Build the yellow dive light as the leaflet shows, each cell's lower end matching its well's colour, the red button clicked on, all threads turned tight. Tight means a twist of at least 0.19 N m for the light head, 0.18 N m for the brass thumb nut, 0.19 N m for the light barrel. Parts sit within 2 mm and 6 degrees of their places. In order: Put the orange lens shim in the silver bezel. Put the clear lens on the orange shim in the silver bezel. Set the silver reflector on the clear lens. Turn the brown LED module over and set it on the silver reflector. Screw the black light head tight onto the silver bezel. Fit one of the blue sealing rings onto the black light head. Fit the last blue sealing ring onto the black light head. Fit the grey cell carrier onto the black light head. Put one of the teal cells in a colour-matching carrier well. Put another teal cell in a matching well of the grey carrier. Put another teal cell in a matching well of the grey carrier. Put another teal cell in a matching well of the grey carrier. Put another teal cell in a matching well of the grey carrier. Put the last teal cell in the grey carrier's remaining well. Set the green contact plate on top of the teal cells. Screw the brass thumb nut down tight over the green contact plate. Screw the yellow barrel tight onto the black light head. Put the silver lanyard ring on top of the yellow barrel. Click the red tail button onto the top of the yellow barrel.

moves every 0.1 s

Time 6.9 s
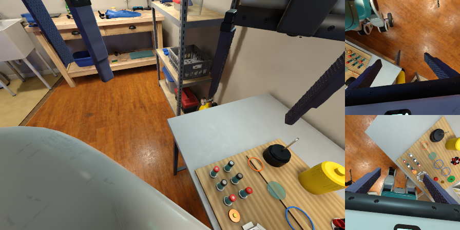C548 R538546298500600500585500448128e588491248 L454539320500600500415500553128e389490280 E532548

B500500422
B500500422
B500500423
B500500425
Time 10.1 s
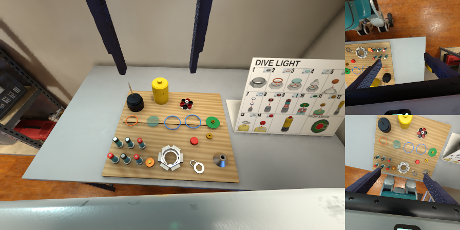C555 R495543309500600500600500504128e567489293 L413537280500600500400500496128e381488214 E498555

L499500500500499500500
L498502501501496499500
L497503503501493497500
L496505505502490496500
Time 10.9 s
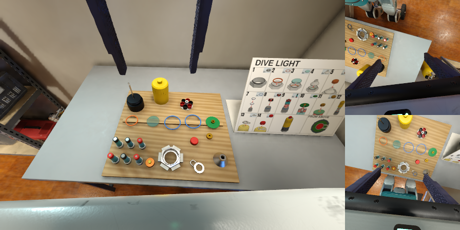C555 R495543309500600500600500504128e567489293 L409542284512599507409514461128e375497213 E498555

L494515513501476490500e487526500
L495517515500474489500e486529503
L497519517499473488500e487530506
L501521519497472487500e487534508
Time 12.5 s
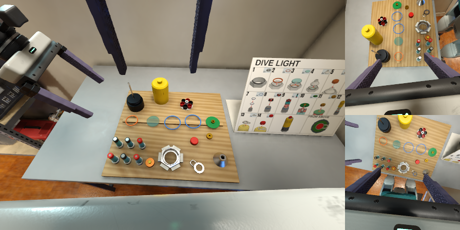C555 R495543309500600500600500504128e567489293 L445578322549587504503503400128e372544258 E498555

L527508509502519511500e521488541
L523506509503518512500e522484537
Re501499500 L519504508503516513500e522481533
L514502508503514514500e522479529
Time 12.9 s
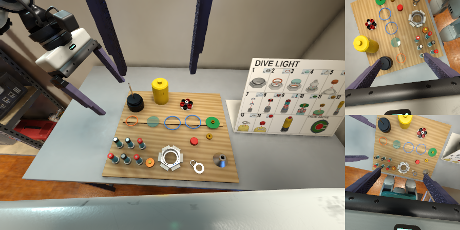C555 R495544309500600500600500504128e567489293 L454581326531595496475504403128e382538275 E498555

L509500508503512514500e521478523
L505499508503511513500e521478520
L503498508503509512500e518480515
L501497507503508511500e515482511
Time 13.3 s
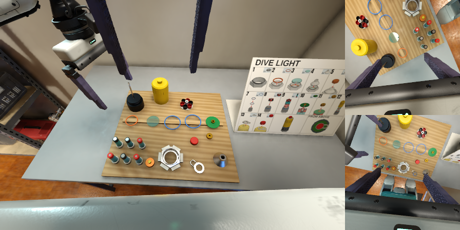C555 R495543309500600500600500504128e567489293 L456580330511599497459502409128e391528284 E498555

L500497506503506509500e513482508
L499497505503504507500
L499498504502503505500
L499499502501502503500
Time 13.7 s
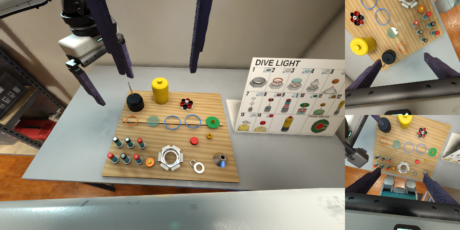C555 R495543309500600500600500504128e567488293 L456579332501600500454500411128e396522287 E498555

hold
hold
R507504498500503500500 L500507500500498500460
R516508497500506500500 L500515500500496500460
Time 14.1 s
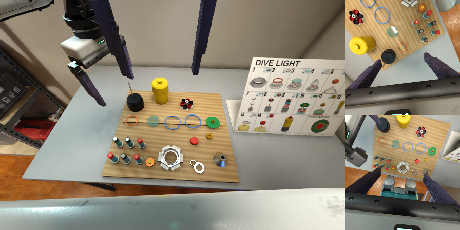C555 R497545308500600500600500501128e568489293 L456581332500600500455500411128e396523288 E498555

R526512495500509500500 L501524500500493500460
R533516493500511500500 L501531500500491500500e499510501
R538520492500513500500 L500538500500490500460e499513501
R541521491499515500500 L500543500500489500460e499517501
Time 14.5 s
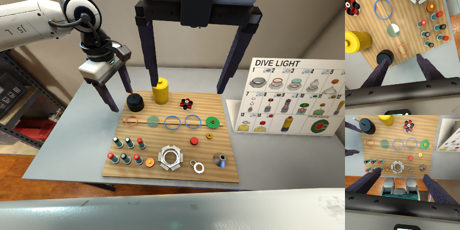C555 R512553305500600500598500482128e583491291 L456596332500600500468500405074e395528288 E498555

R543521491499516500500 L500545500500488500460
R543521491500515500500 L500543500500489500460
R543522491500515499500e540511482 L500539500500490500468
R543522491499516499500e539511479 L500534500501491500500
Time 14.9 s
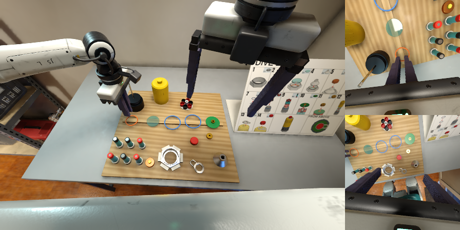C555 R531562301500600500591500459128e602496285 L456614332500600499485499401012e396536289 E498555

R543521491499515500500 L500526500501493500500
R543521490500515500500 L500518500500495500500
R544522490500515499500 L500509500
R543521491499515499500
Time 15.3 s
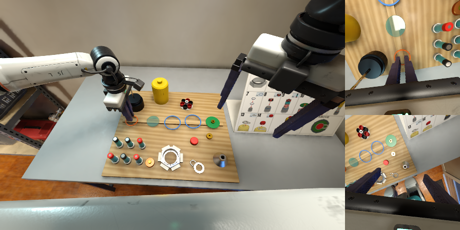C555 R551572297499600500579501439128e620505273 L456621332500600500491499400012e396540289 E498555

R540520492499514499500
R535518493500513499500e524521471
R527513494500510499500
R519509496500506499500
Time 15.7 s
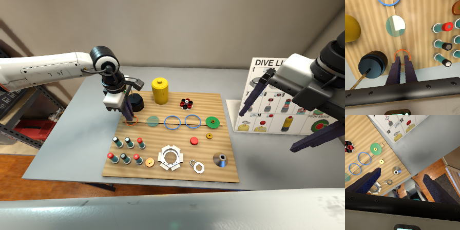C555 R564579294499600500567501426128e631515261 L456621332500600500490500400012e396540289 E498555

R510505498500503499500 L500500500
hold
hold
hold
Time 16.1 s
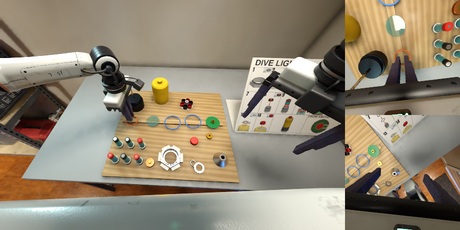C555 R566580293500600500566500425128e633517259 L456621332500600500490500400012e396540289 E498555

L500506500
L499513501
L499516501
L499515500
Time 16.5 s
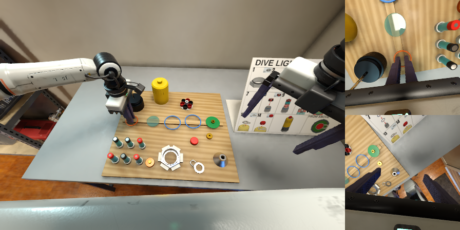C555 R566580293500600500566500425128e633517259 L456626332500600499490499400012e397542289 E498555

L499510500
L500506500
hold
hold
L499503500500500500514
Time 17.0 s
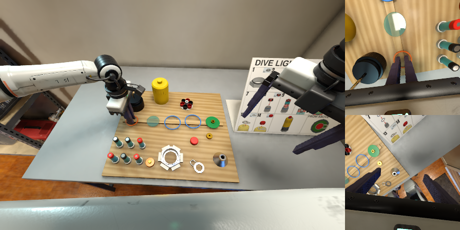C555 R566580293500600500566500425128e633517259 L456627332500600500490500400012e397543289 E498555

L499501500
hold
hold
hold
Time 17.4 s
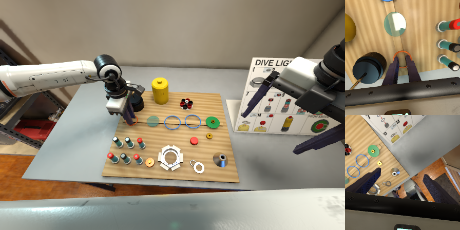C555 R566580293500600500566500425128e633517259 L456627332500600500490500400022e397543289 E498555

hold
hold
L500492499
L500482499
L501471499
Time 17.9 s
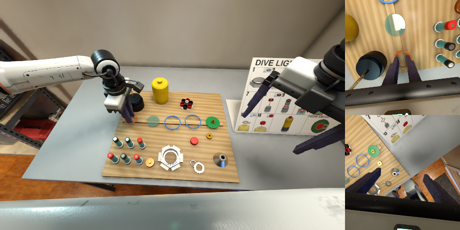C555 R566580293500600500566500425128e633517259 L456622332500600500490500400022e396541288 E498555

L503465497
L510467492
L517473485
L525483477e507490506
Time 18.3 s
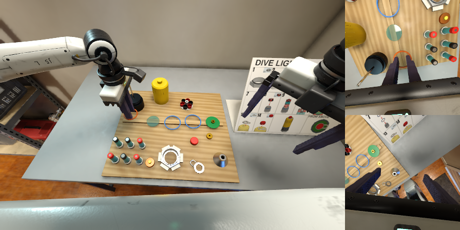C555 R566580293500600500566500425128e633517259 L461608327500600500490500400022e396535289 E498555

L531491471e512492508
L535497467
L537500466
L538500466
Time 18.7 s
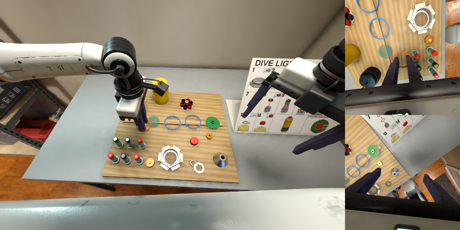C555 R566580293500600500566500425128e633517259 L477607312499600500490500400022e403534293 E498555

L538500465
L537500465
L536501466
L532507470
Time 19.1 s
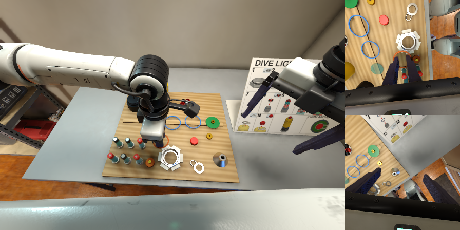C555 R566580293500600500566500425128e633517259 L493608297499600501490500400022e417534300 E498555

L526514476
L518522483
L511527490
L505526496
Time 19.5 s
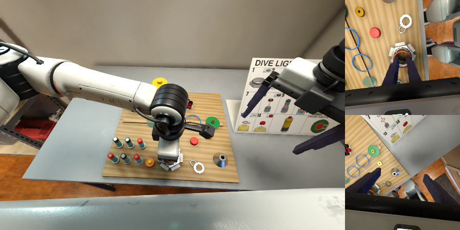C555 R566580293500600500566500425128e633517259 L500618291499600500490500400022e427540302 E498555

L501521499
L500511500
L500503500
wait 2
L499501500
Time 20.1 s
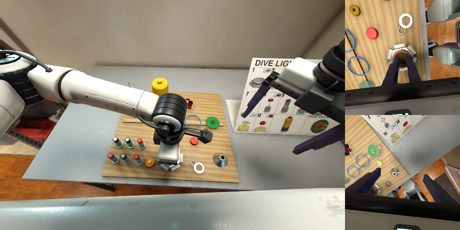C555 R566580293500600500566500425128e633517259 L500622290500600500490500400022e427543302 E498555

L499502501
L499503501
L499505501e500500500
L499507501e499501500
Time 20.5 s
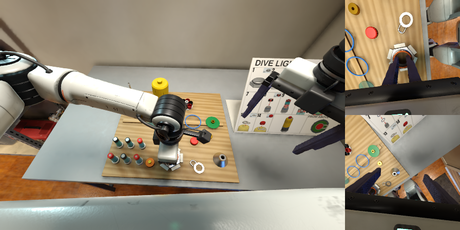C555 R566580293500600500566500425128e633517259 L500624291500600500490500400022e427544302 E498555

L500508500e500503500
L500509500e500503500
L500509500
L500507500
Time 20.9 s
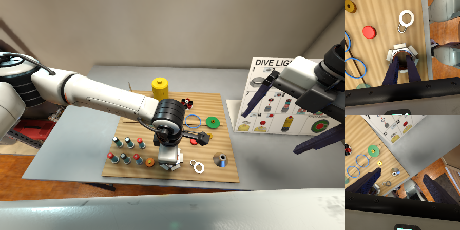C555 R566580293500600500566500425128e633517259 L500627291500600500490500400022e427545302 E498555

L500504500
L500502500
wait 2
L500501500500499500490
hold
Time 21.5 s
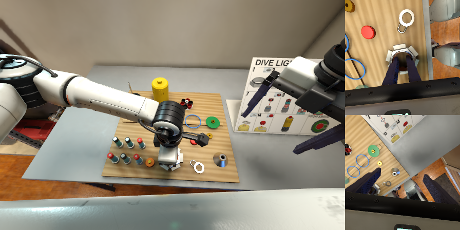C555 R566580293500600500566500425128e633517259 L500628291500600500491500400022e427545302 E498555

hold
hold
hold
hold
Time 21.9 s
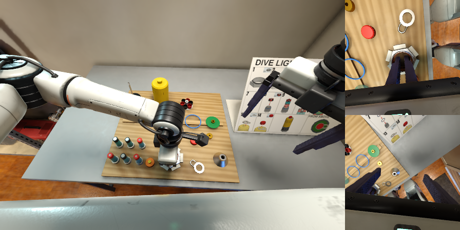C555 R566580293500600500566500425128e633517259 L500628291500600500491500400012e427545302 E498555

hold
hold
L500491500
L500482501
L498476504
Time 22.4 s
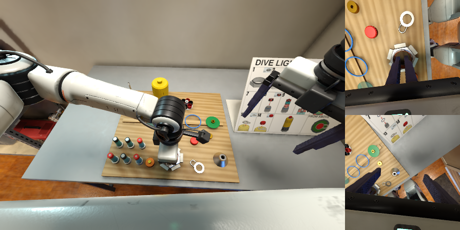C555 R566580293500600500566500425128e633517259 L500623291500600500491500400012e427543302 E498555

L496475509500501500540
L491479517500501500540
L487486527500500500540
L483496535500500500540
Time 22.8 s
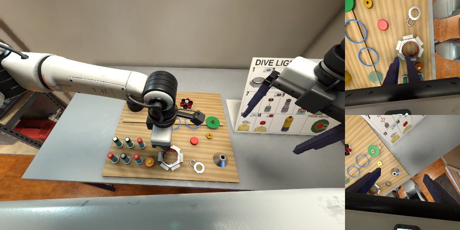C555 R566580293500600500566500425128e633517259 L495615301500600500490500400031e422538301 E498555

L480503541500500500540
L478507543500500500530
L478508543
L480507541
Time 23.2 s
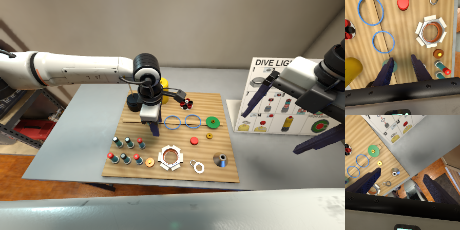C555 R566580293500600500566500425128e633517259 L486618319500600500490500400063e415539299 E498555

L482506536
L486504528
L491503519
L496502510
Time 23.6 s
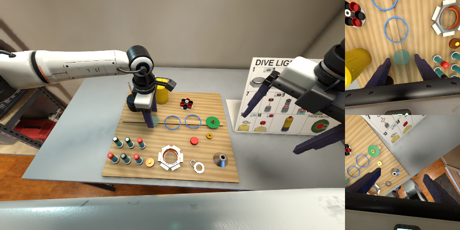C555 R566580293500600500566500425128e633517259 L480620330500600500490500400072e413540298 E498555

hold
L500500500
hold
hold
L500504500
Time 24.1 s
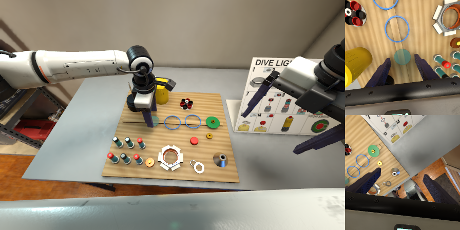C555 R566580293500600500566500425128e633517259 L480620331500600500490500400072e413540298 E498555

L499509500
L499512500
L499512501
L500509500
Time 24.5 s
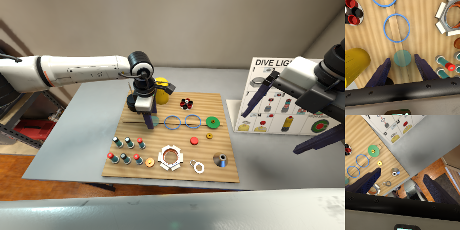C555 R566580293500600500566500425128e633517259 L480624331500600500490500400072e414542298 E498555

L500506500
L500503500
hold
hold
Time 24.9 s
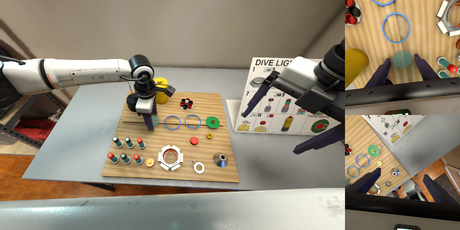C555 R566580293500600500566500425128e633517259 L480626331500600500490500400072e414543298 E498555

L500500500500500500472
hold
hold
hold
hold
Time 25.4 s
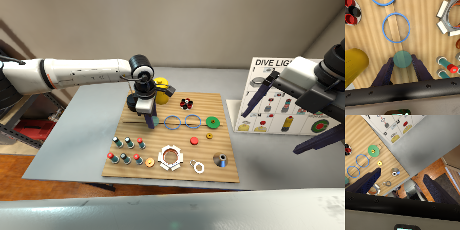C555 R566580293500600500566500425128e633517259 L480626331500600500490500400054e414543298 E498555

hold
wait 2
L501494498
L503488494
L507484487
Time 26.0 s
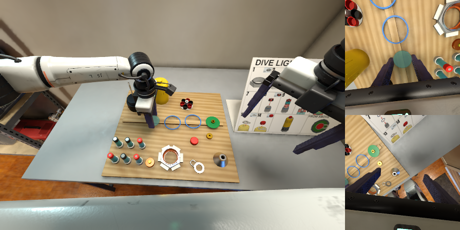C555 R566580293500600500566500425128e633517259 L481623329500600500490501400054e413542298 E498555

L511484478
L516487468
L519490462e507493503
L521492458e510494504
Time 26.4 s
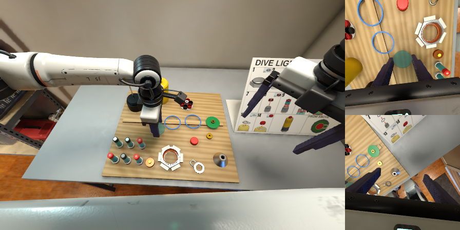C555 R566580293500600500566500425128e633517259 L488618314500600501490501400054e415539299 E498555

L521493457e515497505
L521495458e515500505
L520498461e517502505
L516503468e517504504
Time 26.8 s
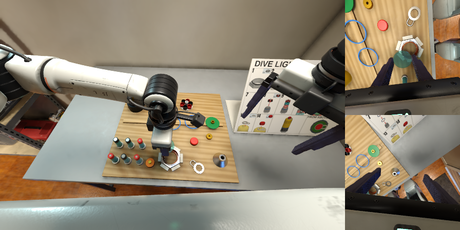C555 R566581293500600500566500425128e633517259 L497617296500600501490501400054e422539301 E498555

L511509476e515507503
L507513486e509506502
L503513494e505508500
L502507498e502504500
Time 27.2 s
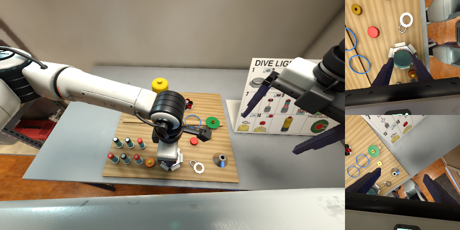C555 R566580293500600500566500425128e633517259 L500621291500600500490500400054e426542302 E498555

Le501502500
hold
hold
L499501500
L499502500
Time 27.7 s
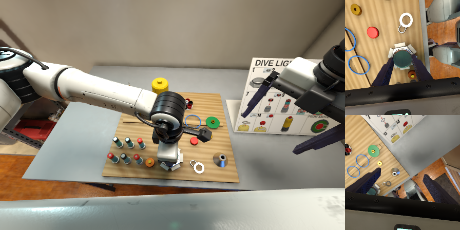C555 R566580293500600500566500425128e633517259 L500621291500600500490500400054e426542302 E498555

L500504500
L500505500
L500505500
L500503500
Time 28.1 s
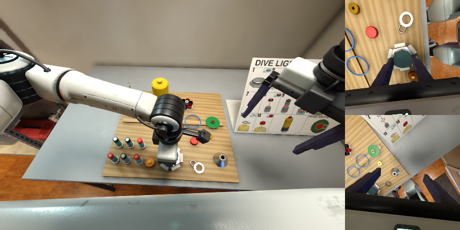C555 R566580293500600500566500425128e633517259 L500623291500600500490500400054e426543302 E498555

L500501500
hold
hold
L500501500500500500510
L500501500500500500509
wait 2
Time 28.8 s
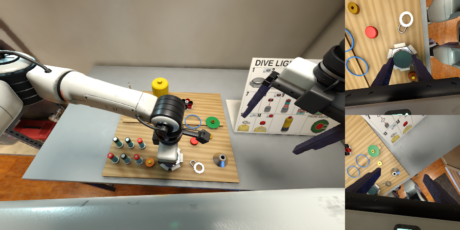C555 R566580293500600500566500425128e633517259 L500624291500600500490500400063e427543302 E498555

hold
hold
hold
hold
R497506500500503500460 L496494500
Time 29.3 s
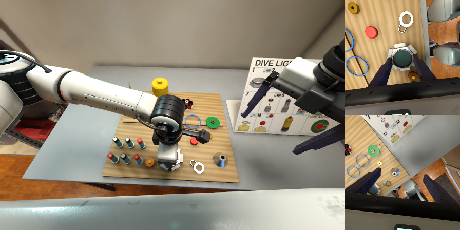C555 R566580293500600500566500425128e633517259 L500624291500600500490500400063e426543302 E498555

R493513499500506500460 L491487500
R490521497500508500460 L483481500
R487527496500511500460 L474478499
R483532496500514500460 L467475499
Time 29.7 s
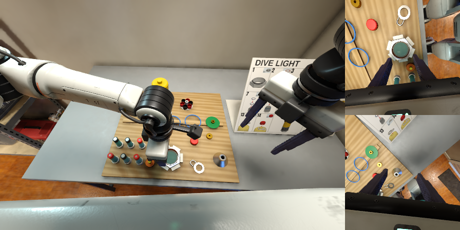C555 R562589292500600500556500417088e631518263 L492616291500600500490500400063e418538300 E498555

R481536496500515501460e487500522 L461474499
R481538495500515501473 L458474498
R482537495501515500500 L458475498
R483534496501514500500 L458474499
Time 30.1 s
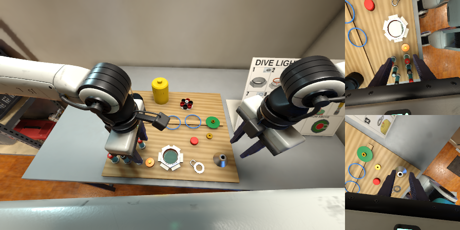C555 R554605290501600500535500406040e624518275 L474604290501600501490501400063e399531291 E498555

R485529496500513501500 L458474499
R488522497500510501500 L457475498e463488464
R492515498500506501500 L458475498e465488461
R496508499500503501500 L458474499
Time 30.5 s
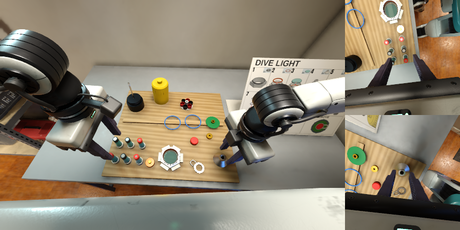C555 R548616289500600500520500402040e618522283 L456593289501600501490501400063e381526274 E498555

L458474499
R500500500501500500500 L461476499
L466479499
L473484499
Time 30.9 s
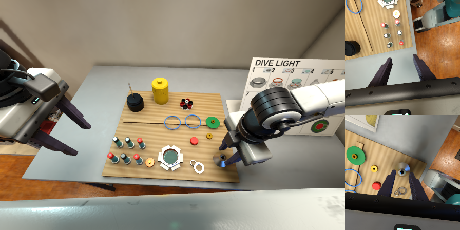C555 R548616289500600500519500402040e618523283 L439582289501600501490501400063e371526256 E498555

L481489500
L490495500
hold
L500500500
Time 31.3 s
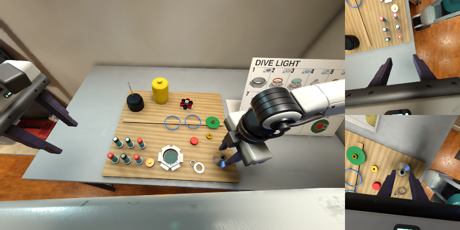C555 R548616289500600500519500402040e618523283 L433579288500600500490500400063e369526252 E498555

hold
hold
R500504501
R500509501
